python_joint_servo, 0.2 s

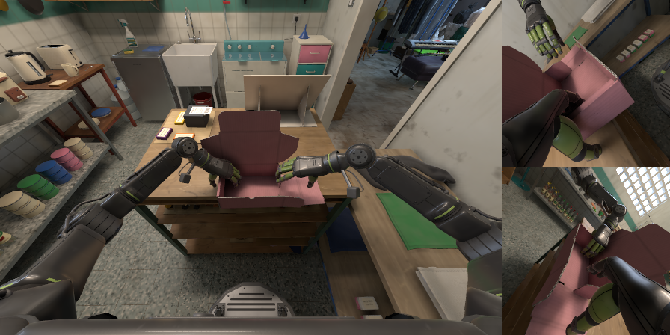R joints 46 55 -51 106 96 -55 -53, 459 -153 83, 22 17 -96, 10 97 20, 96, tips 15 -12 123, 21 104 125, 4 107 125, -13 107 122, -28 104 102. L joints 48 31 -49 84 81 -75 -57, 495 106 18, 7 0 -100, 2 100 0, 66, tips 15 -6 124, 21 -87 125, 4 -88 125, -13 -89 121, -27 -91 109. Torso joints 446. Base. Head 0 48. Camera 98 0 563, 67 0 -74, 0 -100 0
right.servo_j([0.797, 0.955, -0.888, 1.843, 1.672, -0.960, -0.930])
right.gripper.move(0.096)
right.move_thumb(0.015, -0.012, 0.123)
right.move_index(0.021, 0.104, 0.125)
right.move_middle(0.004, 0.107, 0.125)
right.move_ring(-0.013, 0.107, 0.122)
right.move_little(-0.028, 0.104, 0.102)
left.servo_j([0.840, 0.544, -0.860, 1.468, 1.419, -1.313, -0.993])
left.gripper.move(0.066)
left.move_thumb(0.015, -0.006, 0.124)
left.move_index(0.021, -0.087, 0.125)
left.move_middle(0.004, -0.088, 0.125)
left.move_ring(-0.013, -0.089, 0.121)
left.move_little(-0.027, -0.091, 0.109)
torso.move(0.446)
base.move(0.000, 0.000, 0.000)
head.move(0.000, 0.838)

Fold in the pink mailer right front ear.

right.servo_j([0.640, 1.049, -0.783, 1.870, 1.904, -0.863, -1.025])
right.move_thumb(0.015, -0.011, 0.123)
right.move_index(0.021, 0.106, 0.125)
right.move_little(-0.029, 0.105, 0.102)
left.servo_j([0.836, 0.536, -0.882, 1.460, 1.382, -1.304, -0.984])
left.gripper.move(0.071)
left.move_index(0.020, -0.096, 0.125)
